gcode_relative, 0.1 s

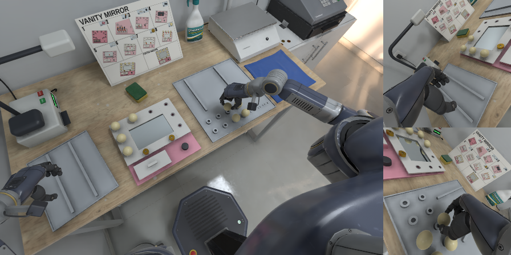R 442 -261 949, 0 0 -100, 86 51 0, 17, tips 15 24 124, 16 68 125, 6 44 67, -10 40 59, -21 40 54. L 416 420 1043, 0 0 -100, -94 34 0, 52, tips 15 -14 124, 20 -79 125, 4 -81 126, -13 -81 122, -28 -82 109. Base. Camera 153 118 1611, 37 -24 -90, -49 -87 3

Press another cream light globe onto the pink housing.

T1 G91 G1 X11.2 Y22.7 Z3.1 A0.0 B0.0 C0.2 S2.2
T1 M100 (middle) 0.0 0.0 -1.0
T1 M100 (little) -0.3 0.9 -1.3
T2 G91 G1 X0.0 Y0.0 Z0.0 A0.0 B0.0 C0.0 S51.3
